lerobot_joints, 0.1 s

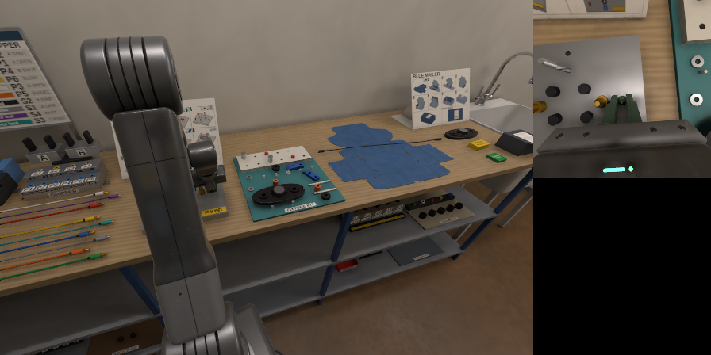R joints 8 36 97 -2 25 4, 576 -142 45, 37 -7 -93, -18 -98 0, 14. Torso joints 454. Camera -92 -39 627, 69 -35 -63, -45 -89 0
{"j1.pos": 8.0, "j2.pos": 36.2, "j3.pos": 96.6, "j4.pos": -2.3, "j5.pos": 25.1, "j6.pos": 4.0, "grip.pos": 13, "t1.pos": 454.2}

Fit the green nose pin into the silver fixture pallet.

{"j1.pos": 8.0, "j2.pos": 36.2, "j3.pos": 96.6, "j4.pos": -2.3, "j5.pos": 25.1, "j6.pos": 4.0, "grip.pos": 27, "t1.pos": 454.2}
